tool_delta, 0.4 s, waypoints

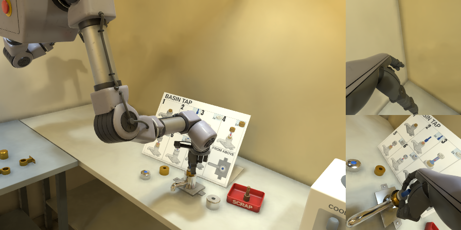R 121 597 996, 0 100 0, 6 0 100, 14, tips 15 26 108, 23 65 110, 5 44 63, -12 43 56, -28 40 51. L -390 244 1632, 44 87 23, 30 10 -95, 96, tips 15 12 123, 26 -105 124, 5 -106 125, -16 -106 122, -40 -102 103. Base. Camera 671, 3 36 93, 100 -8 0

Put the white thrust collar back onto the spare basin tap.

R500499502500500500508t500493500i501507500m500500501r500499501l500499502 B500500500
